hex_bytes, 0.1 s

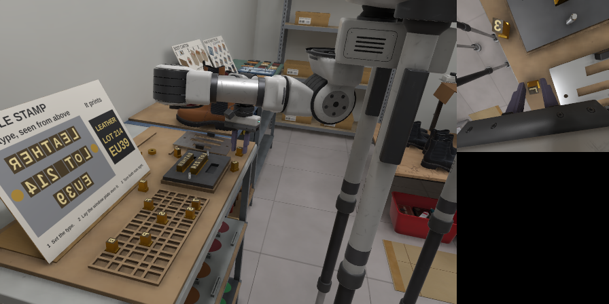R 66 462 1042, -4 99 -10, -92 1 39, 30. Base. Camera 502, 3 42 91, 100 -6 0

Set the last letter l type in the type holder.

800804803800800800FF8800800800
